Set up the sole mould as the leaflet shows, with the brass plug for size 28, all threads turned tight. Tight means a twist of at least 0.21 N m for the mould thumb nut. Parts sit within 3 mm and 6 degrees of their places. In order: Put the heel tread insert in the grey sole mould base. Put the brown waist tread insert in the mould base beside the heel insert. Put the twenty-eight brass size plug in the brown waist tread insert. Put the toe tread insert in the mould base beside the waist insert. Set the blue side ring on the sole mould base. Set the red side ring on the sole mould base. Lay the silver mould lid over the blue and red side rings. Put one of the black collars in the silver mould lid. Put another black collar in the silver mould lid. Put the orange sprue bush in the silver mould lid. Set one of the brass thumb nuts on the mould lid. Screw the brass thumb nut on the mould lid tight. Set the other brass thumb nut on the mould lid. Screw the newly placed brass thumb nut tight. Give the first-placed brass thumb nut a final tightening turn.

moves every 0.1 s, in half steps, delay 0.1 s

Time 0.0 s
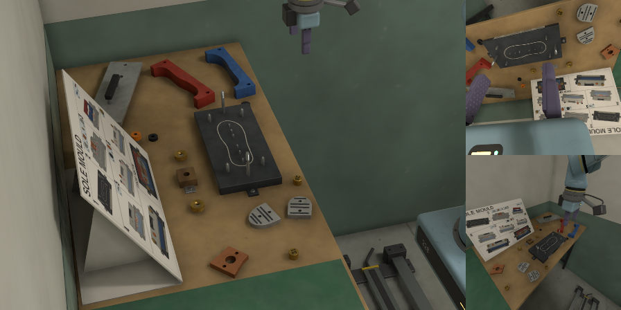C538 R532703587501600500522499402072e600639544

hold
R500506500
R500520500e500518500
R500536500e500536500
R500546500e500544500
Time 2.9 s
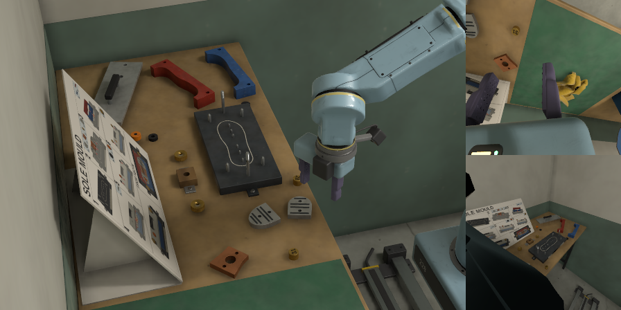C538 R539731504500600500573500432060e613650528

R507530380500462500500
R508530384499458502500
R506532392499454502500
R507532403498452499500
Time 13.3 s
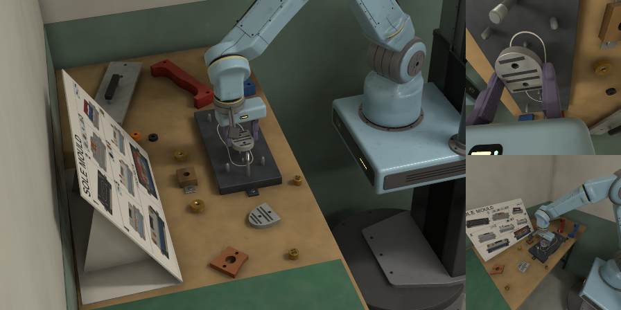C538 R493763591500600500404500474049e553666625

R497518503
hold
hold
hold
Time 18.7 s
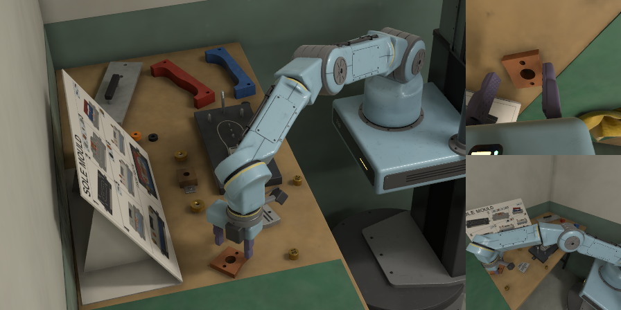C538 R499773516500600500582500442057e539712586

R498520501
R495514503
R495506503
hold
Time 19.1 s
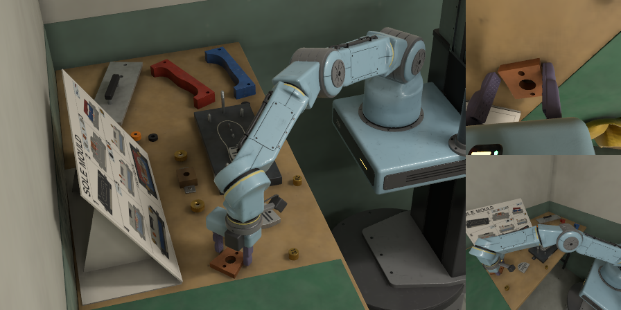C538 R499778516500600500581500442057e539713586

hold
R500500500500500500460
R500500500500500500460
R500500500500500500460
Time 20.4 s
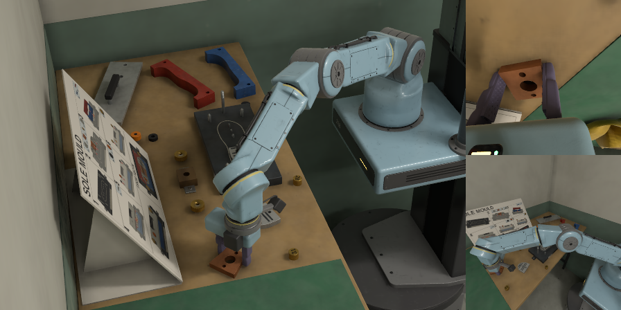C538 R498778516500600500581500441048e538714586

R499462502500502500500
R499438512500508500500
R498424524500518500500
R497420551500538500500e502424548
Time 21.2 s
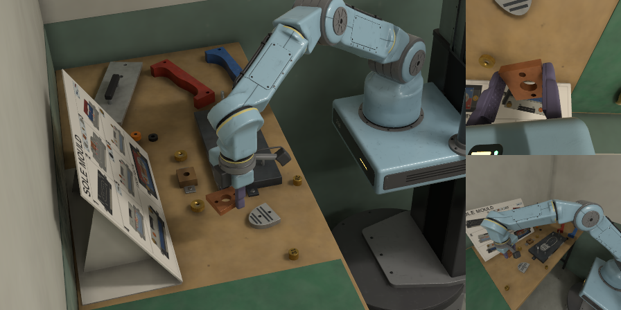C538 R497754535499600500542500409048e541691601

R492488618499590498500
R490496615500590500500
R490498617500590500500
R490500615501588498500
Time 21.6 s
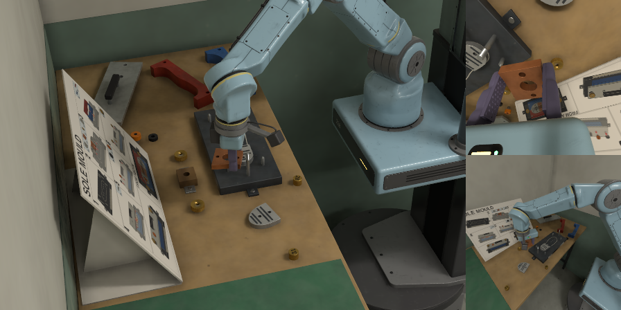C538 R495752560499600500476500403048e546674616

R490500617501588498500
R491506613500588500500
R492516610500586500500
R490530599501576498500
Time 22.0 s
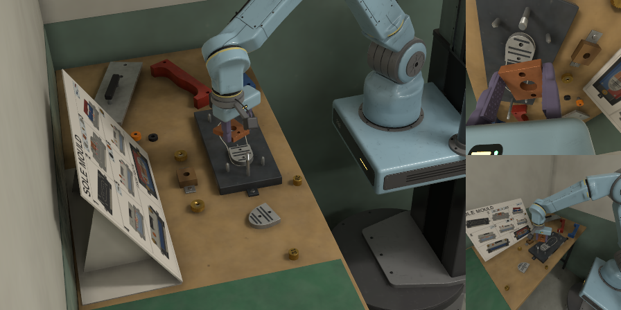C538 R493753586499600500421499439048e552665627

R493542581500562500500
R496552553500542500500
R498554531500524500500
R496546514500512500500
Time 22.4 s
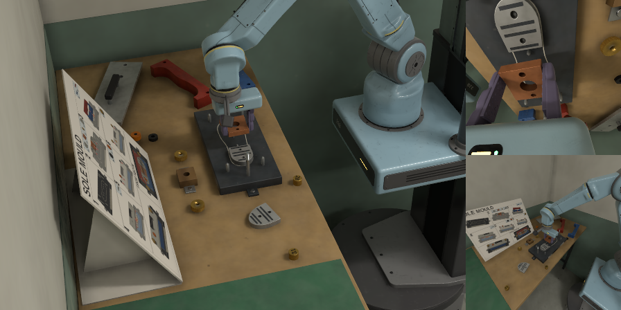C538 R491762601500600500403500476048e553664631

R499532504
R500516500
hold
hold
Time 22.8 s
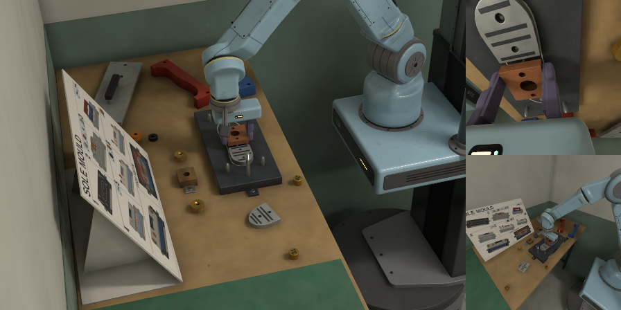C538 R491769602500600500402500480048e550666629

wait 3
R500502500
R500504500
R500508500
R500508500
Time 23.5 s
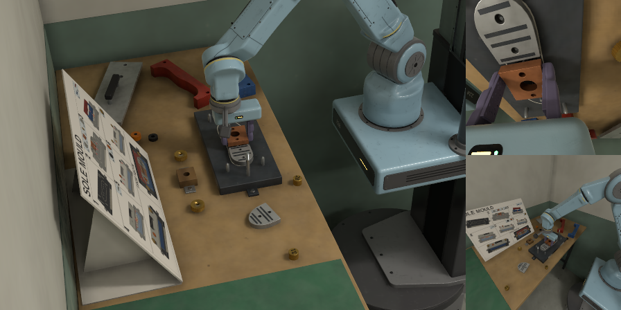C538 R491769602500600500402500479048e549666629

R500508500
R500510500
R500510500
R500508500
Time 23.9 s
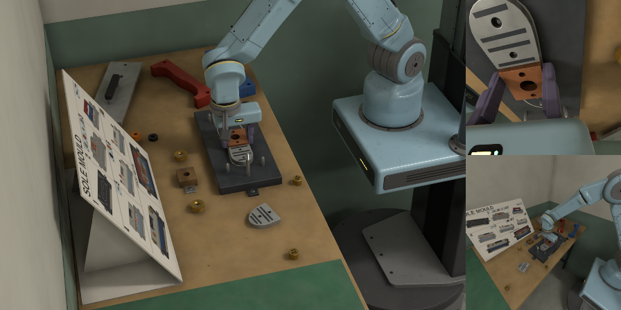C538 R491771602500600500402500479048e549667628

hold
R500502500
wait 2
R500502500500500500511
R500500500
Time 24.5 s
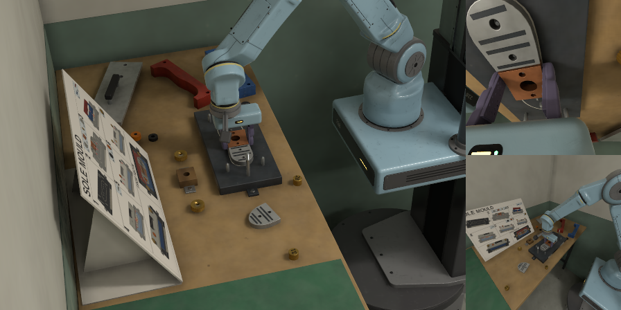C538 R491772602500600500402500479048e548668628

hold
hold
R498500499
R494500498
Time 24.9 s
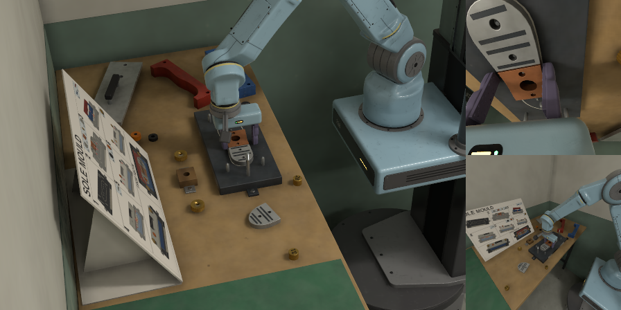C538 R491772602500600500402500479059e548668628

R494490498
R498474499
R513462491500494500500
R531460475500486500500
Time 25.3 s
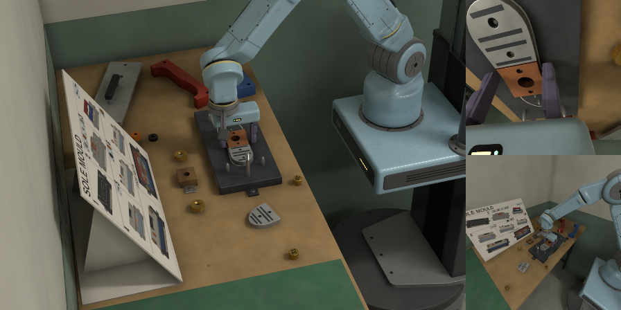C538 R490769602500600500402500479059e549667628

R553468456500478500471
R574482441500470500500
R584494431500466500500
R585498429500464500500
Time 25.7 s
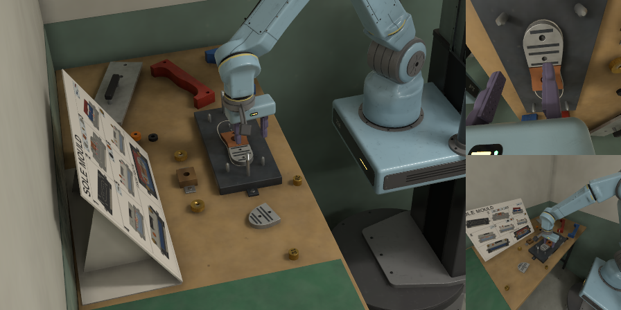C538 R501763593500600500407500464044e557663629

R582502433500466500500
R576508439500468500500
R563514448500474500500
R546524460500480500500
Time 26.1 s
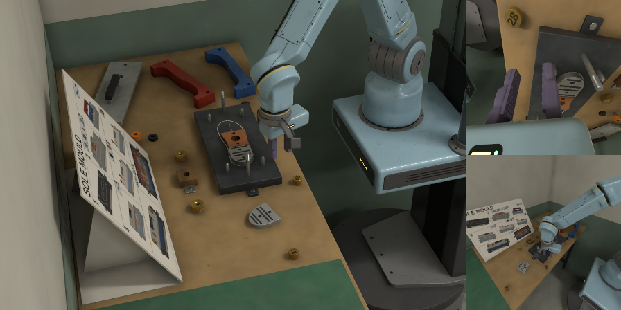C538 R519763579500600500419500441030e564661625

R531530475501486498500
R516528488
R505520495500498500500
hold
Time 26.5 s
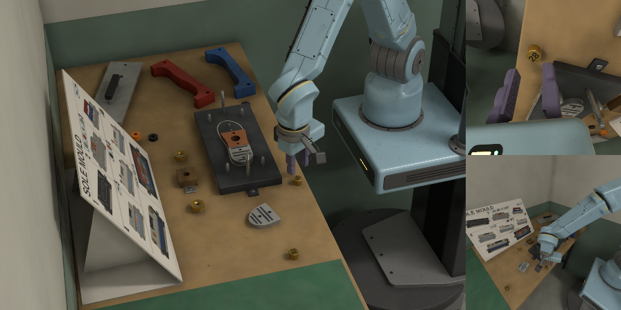C538 R527769573500600500426501433030e565663621

hold
hold
R498508501
R498516501
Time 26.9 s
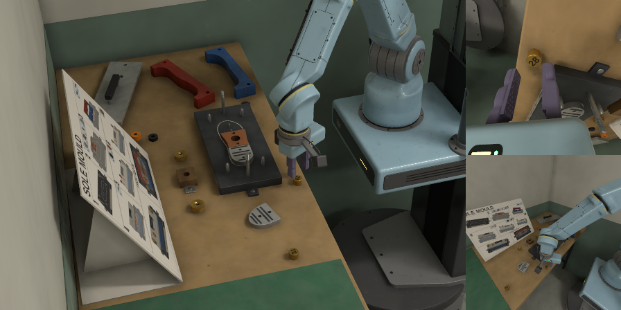C538 R527770573500600500426500433030e564663620

R499520502
R499520502
R501516502
R503510503
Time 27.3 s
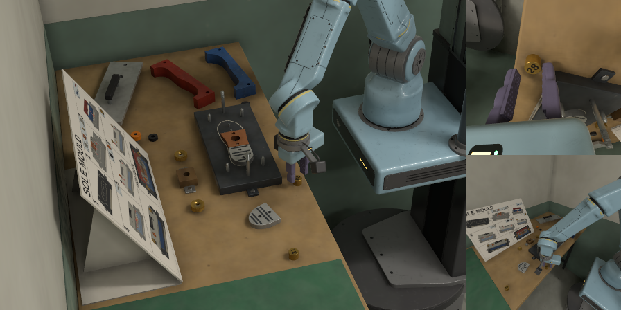C538 R527774573500600500426500433030e563665618

R504506501
R502502501
hold
R501500502500500500470
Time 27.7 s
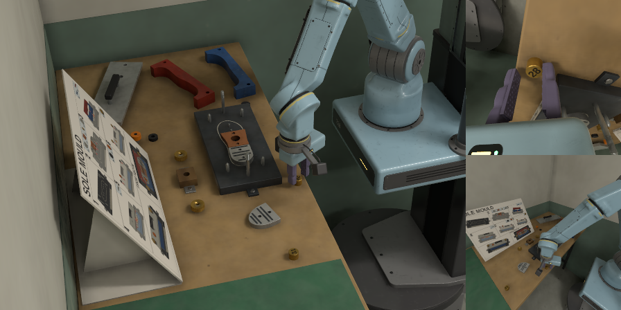C538 R527775573500600500426500433030e563665618

hold
hold
hold
hold
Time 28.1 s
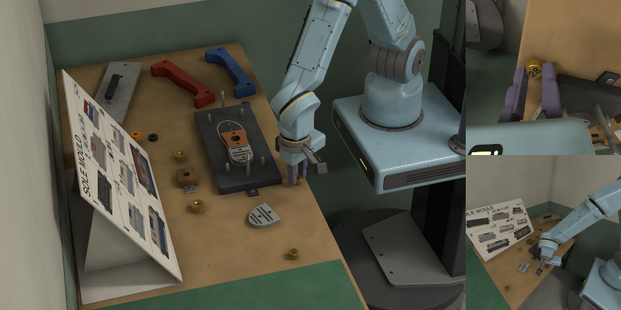C538 R527776574500600500426500433019e563665618

hold
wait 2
R500484500
R497464503
R486448515
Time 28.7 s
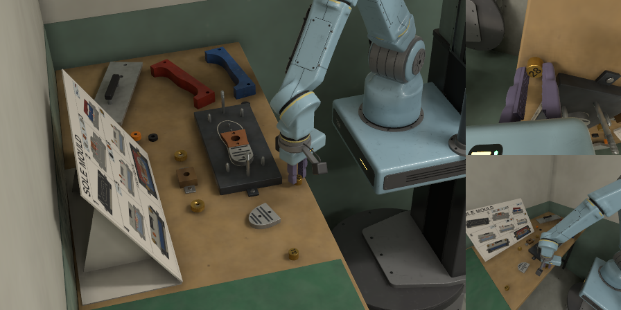C538 R527774574500600500426500433018e563665619

R470442529
R447450550
R430466568
R421482578
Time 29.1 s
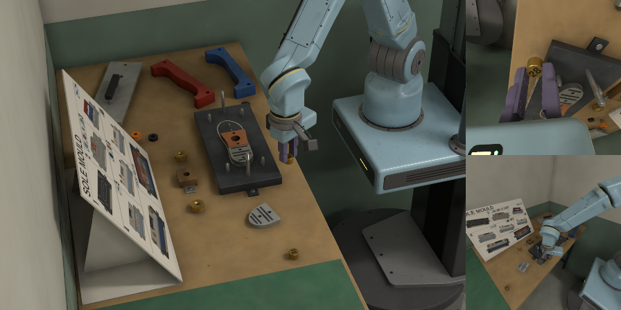C538 R521763580500600500426500432018e565660626

R421494578
R427500574
R433504565
R447508552
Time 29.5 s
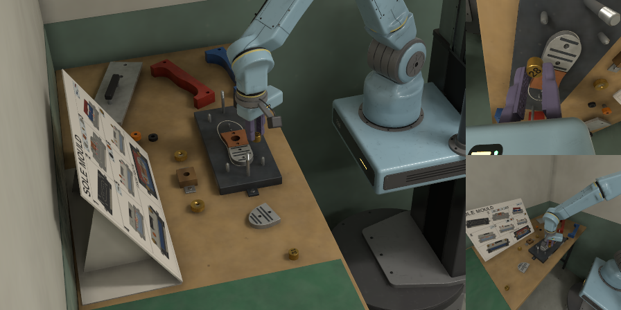C538 R504761597501600500426500432018e559660633

R458516541
R475520524
R487522511
R497514503e489504503
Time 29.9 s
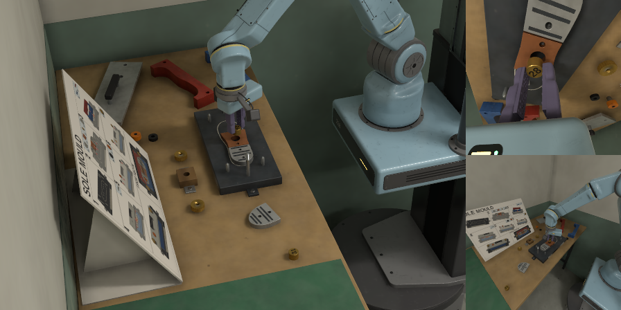C538 R495764606500600500426500433018e553663635

R499504502
hold
R501500498
hold
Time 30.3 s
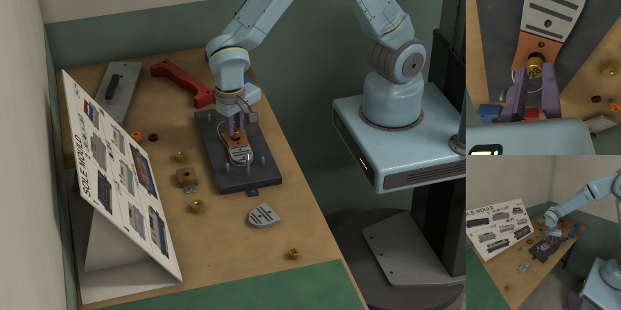C538 R494766606500600500426500433018e551663636

hold
R500502500
R500504500
R501506498
hold
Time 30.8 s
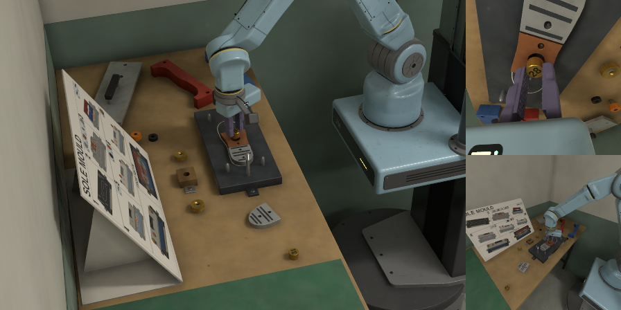C538 R494766606500600500426500433018e551663635

R500504500
R500504500
R500506500
R500508500
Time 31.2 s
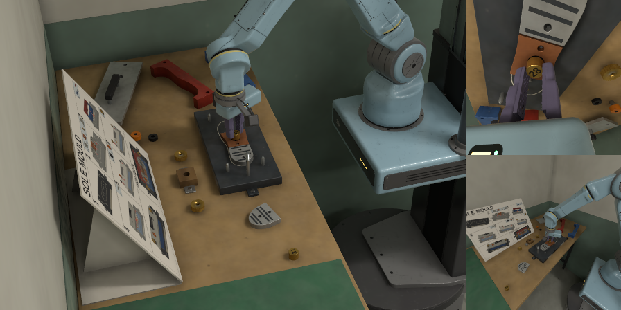C538 R494767606500600500426500433018e550664635

R500510500
R500512500
R500508500
hold
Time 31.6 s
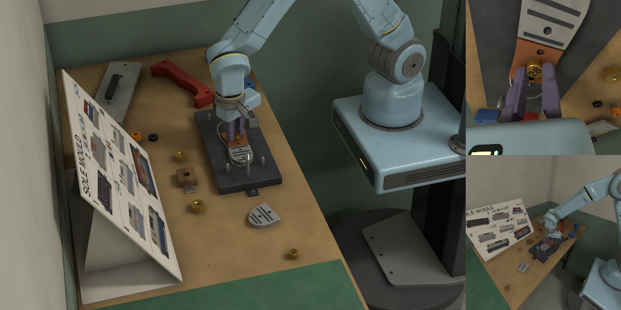C538 R494769606500600500426500433018e549664634

hold
R500500500499500502511
hold
R500500500500500500500
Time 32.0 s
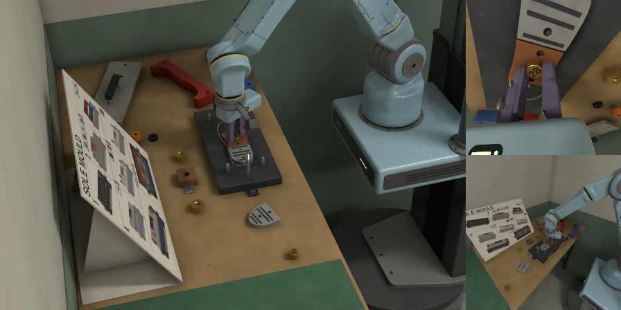C538 R494769606500600500426500433021e549664634

hold
R498500499
R497500497
R495490495
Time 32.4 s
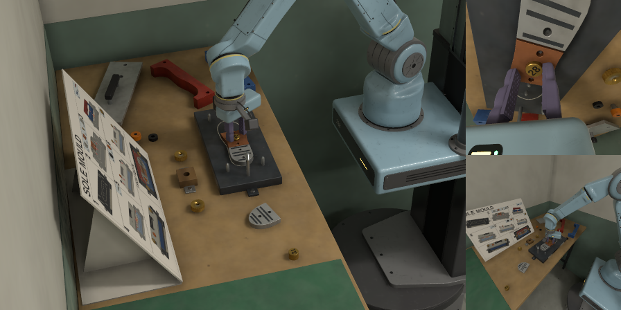C538 R494769606500600500426500433029e549665634

R499472496
R504452491500494500500
R509436475500484500500
R518434447500468500540
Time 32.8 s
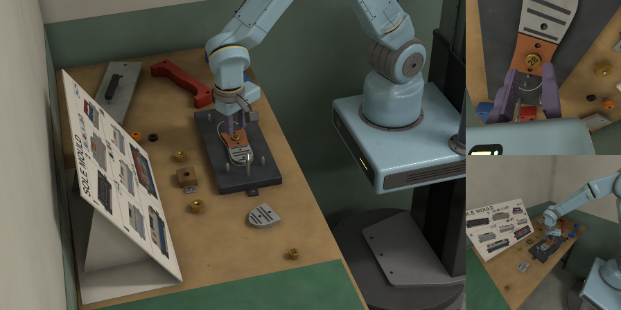C538 R494762604500600500428500430029e552663635

R528444416500450500500
R535464398500438500500
R537482390502434501500
R540494387502432501500
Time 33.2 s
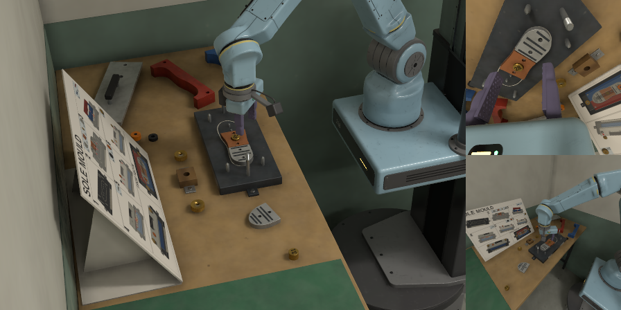C538 R500751585500600500461500408060e556661633

R541502385500430500500
R538510386500432500500
R538520388500434500500
R535536398500438500500
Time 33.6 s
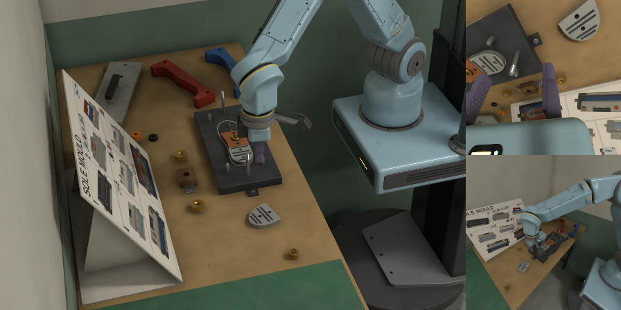C538 R509752560500600501512501401069e554667622

R531550415498448499500
R521560437498464499500
R512562462499478502500
R507554481499488502500
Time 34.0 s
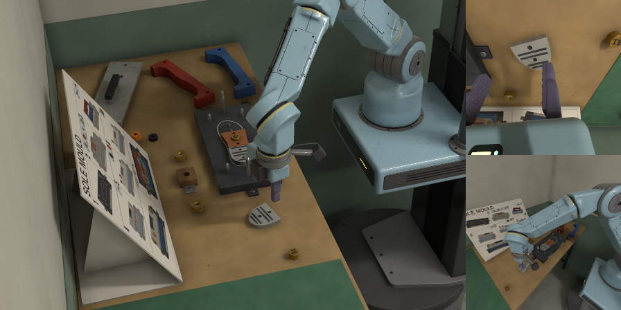C538 R515764543500600500546500411069e549676610

R502540492
R501526498
R500510500500500500500
hold
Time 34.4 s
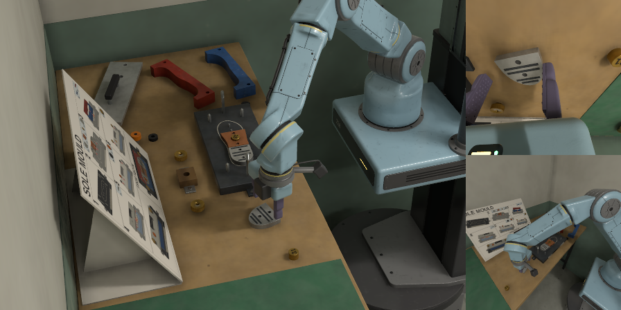C538 R516771542500600500549500413069e548680606

hold
R499500502
R499506502
R500514500
R500522500
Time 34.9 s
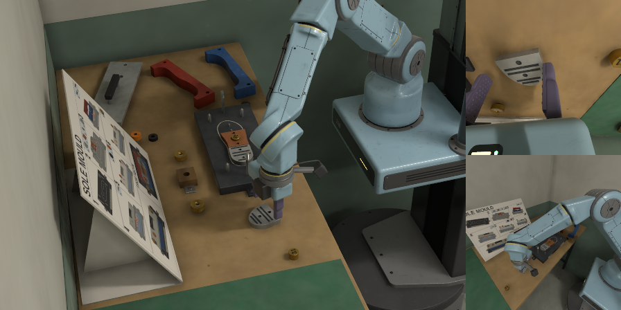C538 R516772542500600500549500413069e547680606

R500524500
R500522500
R499516502
R497510503
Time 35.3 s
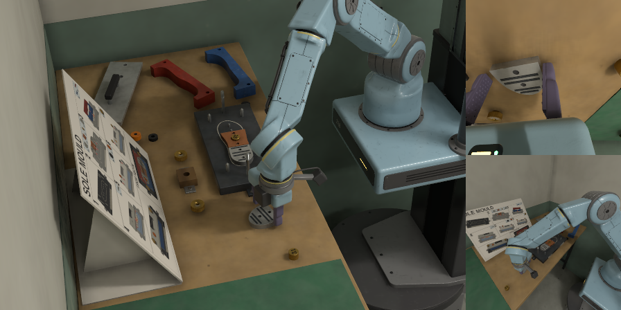C538 R516776542500600500549500413069e546682605

R497504505
hold
hold
R500500500500498500460
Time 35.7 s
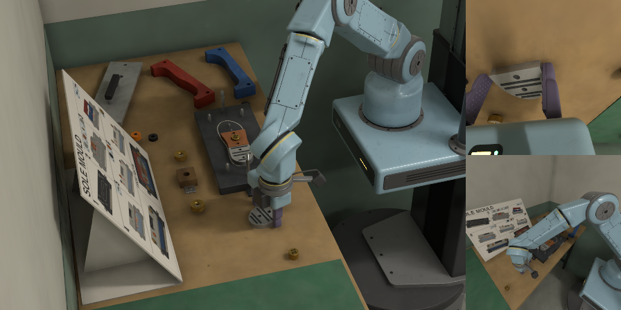C538 R515778543500600500549500413069e546683605

R500500500500498500460
R500500500500500500460
R500500500500500500460
R500500500500500500490
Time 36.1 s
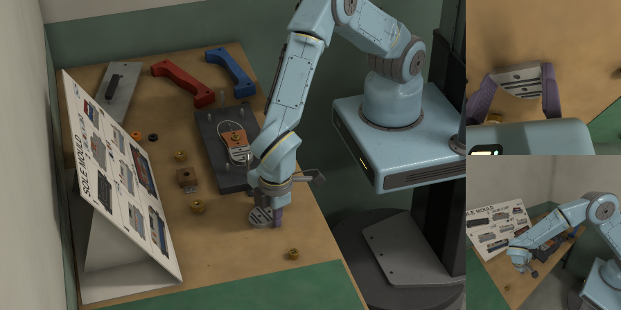C538 R515778543500600500549500413059e546683605

R500500500500500500490
R500500500500500500490
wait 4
R500482500
R499460502500502500500
R495434511500510500500
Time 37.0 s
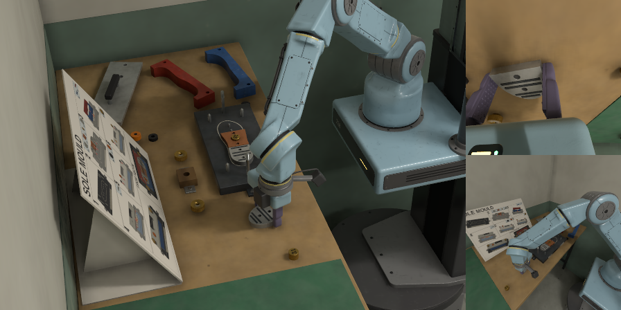C538 R515777543500600500550500413059e546682605

R489418526500518500500
R480414553500536500500
R471420577500556500500
R464440596499570498500
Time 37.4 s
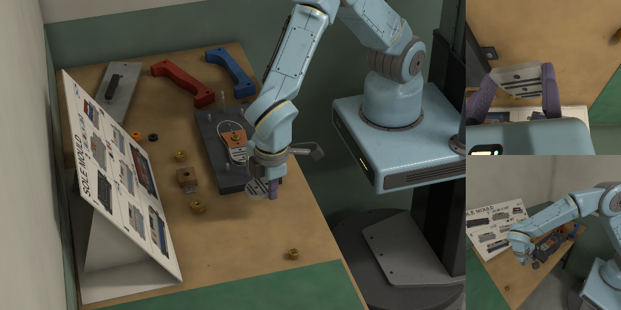C538 R513760549500600500535500406059e551674613

R457460607499578498500
R453478614500582500500e512468557
R455488614502582501500
R455496616501584498500
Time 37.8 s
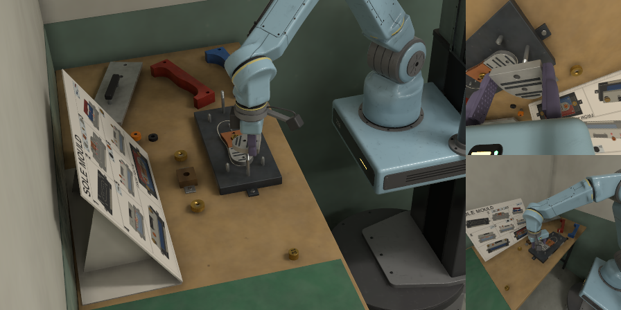C538 R504750571500600499479499402059e555665626

R455500614501584498500
R455508614500584500500
R458518611500582500500
R461534599500572500500
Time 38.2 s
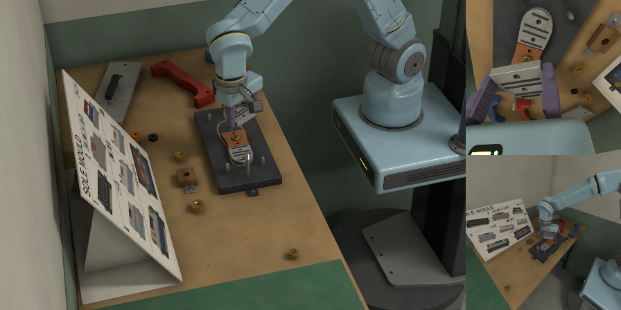C538 R494751597500600500424500435059e556661635

R466550582500560500500
R477558554500540500500
R487558532502522501500
R495548511502508501500
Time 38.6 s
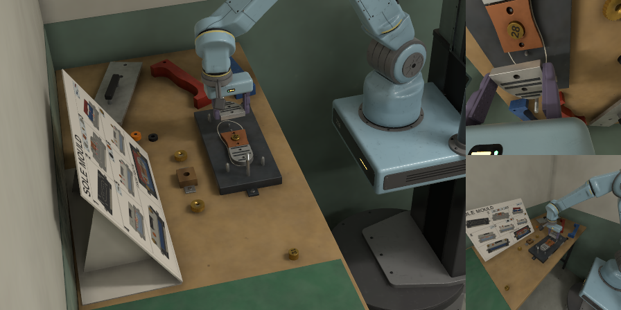C538 R487761615500600499403500475059e551663637

R499536504500502500500
R500516500
hold
hold
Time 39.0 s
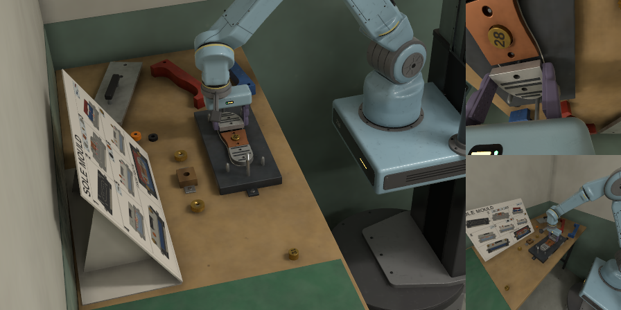C538 R486769616500600500402500479059e547665635

hold
R500500500
R500502500
R500506500
R500508500
R500508500
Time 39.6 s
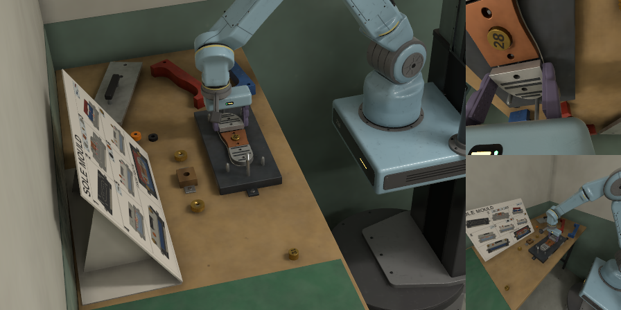C538 R486769616500600500402500479059e547666635

R500508500
R500508500
R500508500
R500508500
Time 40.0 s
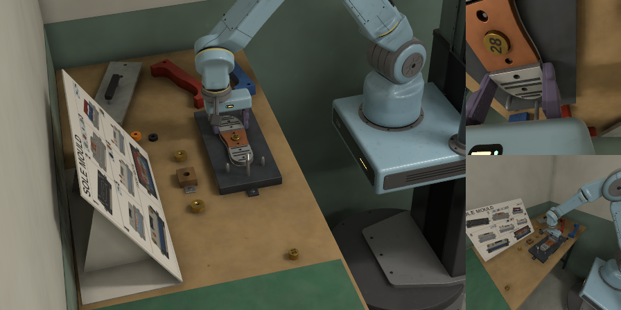C538 R486771616500600500402500479059e546666634

R500506500
hold
hold
R500500500500500500500
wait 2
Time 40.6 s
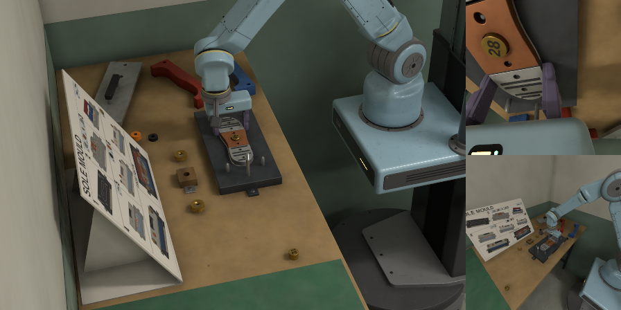C538 R486772616500600500402500479059e545667634

hold
R500500500500500500513
hold
hold
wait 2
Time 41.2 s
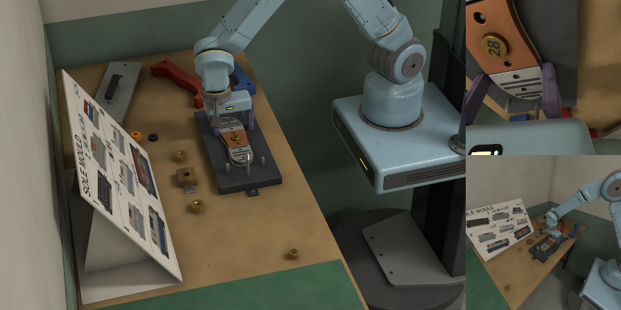C538 R486772616500600500402500479072e545667634

R496500499
R494492498
R496476499
R501456504
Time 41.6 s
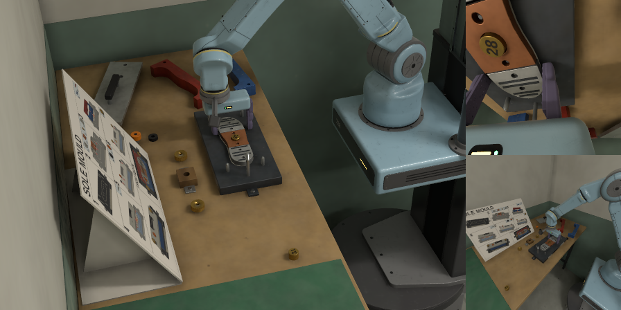C538 R485771616500600500402500479072e545667634

R502434517
R504428540500496500466
R509434575500494500500
R513452601500494500500
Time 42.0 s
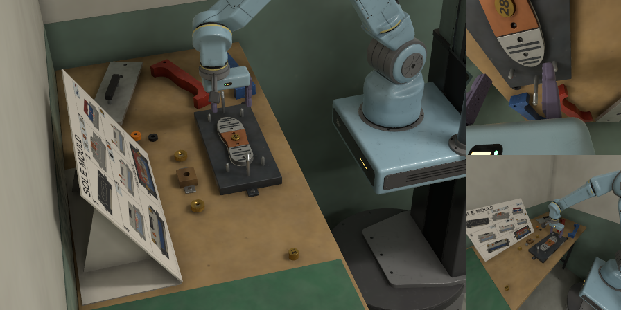C538 R486757622500600500403500477065e551662639

R515472616500492500500
R514490618500490500500
R512498619502492501500
R513500621502492501500
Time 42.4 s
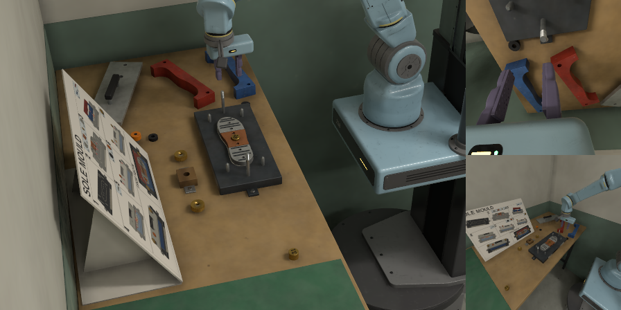C538 R489752647500600499404500471038e558657650

R516506620500490500500
R513514613500492500500
R512528603502492499500
R509540583502494499500
